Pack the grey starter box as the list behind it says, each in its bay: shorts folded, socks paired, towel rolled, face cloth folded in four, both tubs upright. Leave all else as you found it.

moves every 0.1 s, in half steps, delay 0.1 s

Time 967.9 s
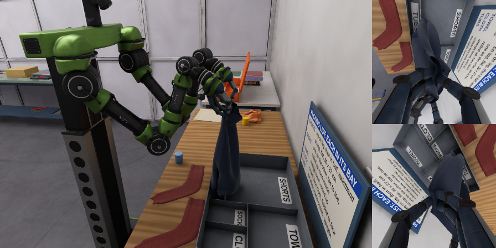C525 R536593474543590497434534568000t500492646i512510647m488506646e463626479 L543593502515589458594474479000t500511644i512493645m488496646e485626545

R521524493503500506500 L521524495505498503500
R529532491503498508500 L531532493505498505500
R537542490505498507500 L537540490507498507500
R543544489505498509500 L543544489507496507500
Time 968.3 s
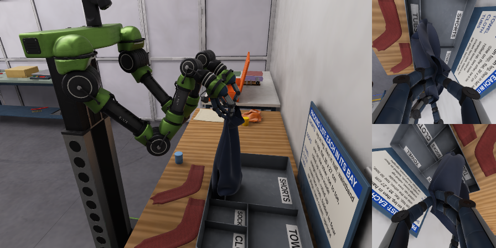C525 R541598473540592499433530568000t500492646i512510647m488506646e464626477 L548598501513591460595477479000t500511644i512493645m488496646e485626546

R545548487505498509500 L543546489507496507500
R545546487505498509500 L545546489507496505500
R545548489505498509500 L545546489507498505500
R545546489506498511500 L545546491509498507500
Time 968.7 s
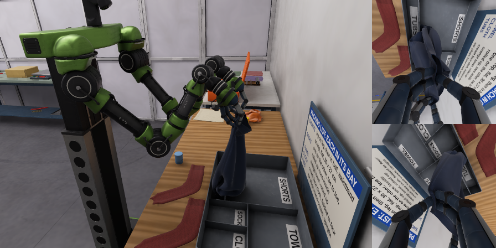C525 R549607471534594503430523568000t500492646i512510647m488506646e465626474 L556607499510593465596482479000t500511644i512493645m488496646e485625545

R545546489506498511500 L545546491509498507500
R546546487505498509500 L545546489507496507500
R546546487505498509500 L547544489507498507500
R546544487505498509500 L546542487507498505500
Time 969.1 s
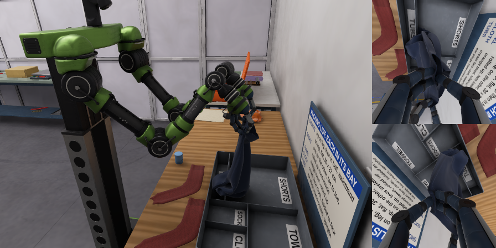C525 R558615469527596506428516568000t500492646i512510647m488506646e468623471 L565615497505595470597488480000t500511644i512493645m488496646e488623545

R546544487504498512500 L547542489507498505500
R548544486504498512500 L547544489507498507500
R549542488504496510500 L549544488507498507500
R549542488504496510500 L549544488507498507500
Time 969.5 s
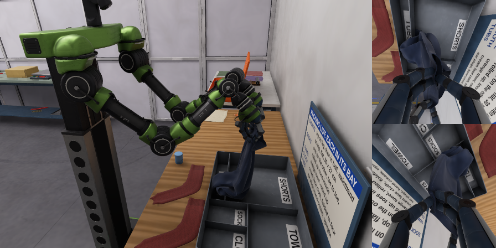C525 R567624467519598510426508567000t500492646i512510647m488506646e472619469 L573624495501597474598494480000t500511644i512493645m488496646e491619543

R545540487504498510500 L545540489507498505500
R541536488504498510500 L539534490507498505500
R531528491503498508500 L531526493505498503500
R521520495 L521518495502498502500
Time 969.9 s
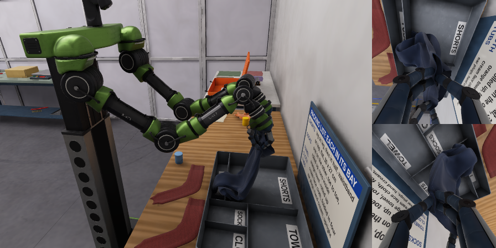C525 R575631465513598512425501566000t500492645i512510647m488506646e477614467 L582631493497598479598499481000t500511644i512493645m488496646e496614541

R512510496 L510510498
R502502500500500500500 L504502499502500500500
R498498500
hold
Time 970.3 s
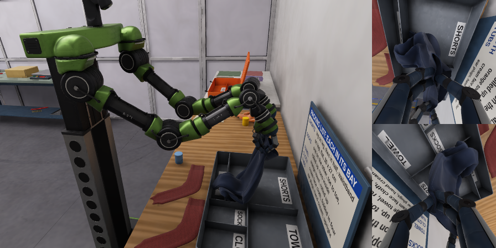C525 R577633464511598513424500565000t500492645i512510647m488506646e478612467 L584633492496598480598500482000t500511644i512493645m488496646e497612541

hold
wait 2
L496498503
hold
hold
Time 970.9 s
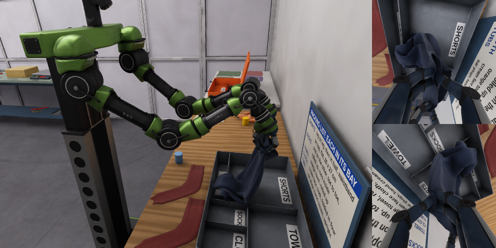C525 R577634464511598513424500565000t500492645i512510647m488506646e478612467 L584634492496598480598500481000t500511644i512493645m488496646e496613541

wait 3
R498494498 L498494500
R498482498e504482497 L498482500e504480499
R496466499e504464497 L496466501e504464499
R496448501e504448499 L496448501e504448499
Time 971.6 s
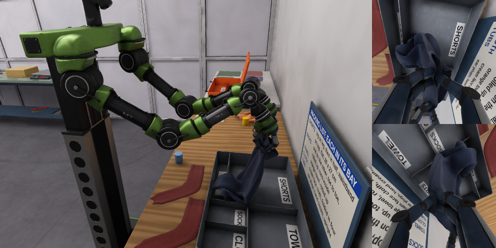C525 R578631464511598513424500565000t500492645i512510647m488506646e478610467 L584631492496598480598500481000t500511644i512493645m488496646e497610541

R496436501e506440499 L496436501e506440499
R496436501e506440499 L496434503e506440499
R496444501e504442499 L498442502e506442499
R498446500e504444499 L498446502e504444499
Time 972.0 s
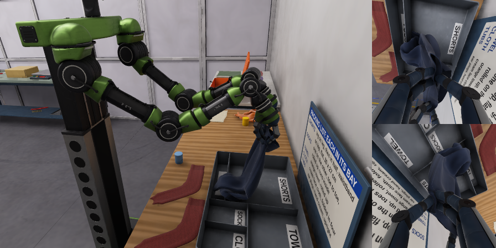C525 R577620464511598513424500565000t500492645i512510647m488506646e478601467 L584620492496598480598500481000t500511644i512493645m488496646e497601541

R498450500e504446499 L498450500e504446499
R498450500e504448497 L498450500e504448499
R496452501e502450498 L496450501e504448499
R496458501e500452498 L496458501e502450502
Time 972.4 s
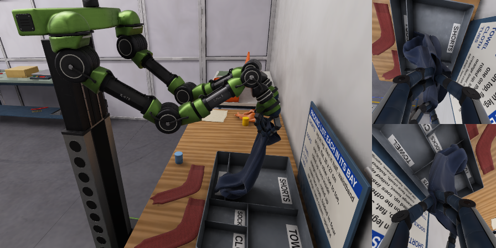C525 R578612464511598513424500565000t500492645i512510647m488506646e478592467 L584612492496598480598500481000t500511644i512493645m488496646e497592541

R496474501e500462498 L496472501e500460502
hold
hold
hold
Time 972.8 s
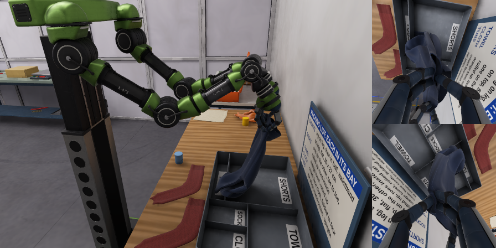C525 R577609464511598513424500565000t500492645i512510647m488506646e478588467 L584609492496598480598500481000t500511644i512493645m488496646e496588541

hold
hold
hold
hold
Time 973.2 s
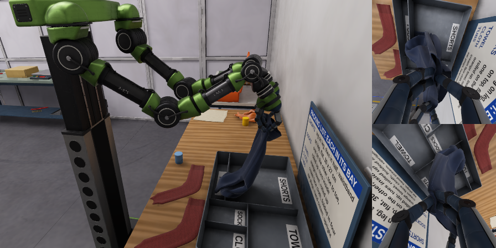C525 R578609464511598513424500565000t500492645i512510647m488506646e478588467 L584609492496598480598500481000t500511644i512493645m488496646e496588541

hold
hold
R496496501 L496494503
R490486502500500498500 L490486504498500498500
R480474503499500496500 L481474505495500497500
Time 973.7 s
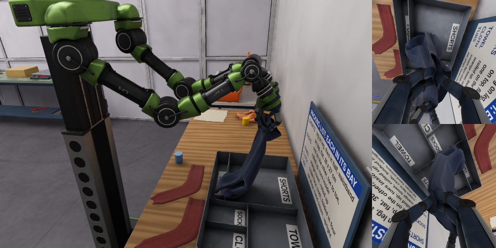C525 R577609464511598513424500565000t500492645i512510647m488506646e477588467 L584608492496598480598500481000t500511644i512493645m488496646e496588541

R467460507497502492500 L469458509495500495500
R457446511496502490500 L459444510493502493500
R447434512496504488500 L450434514493502493500
R443428513494504487500 L446428515491502491500
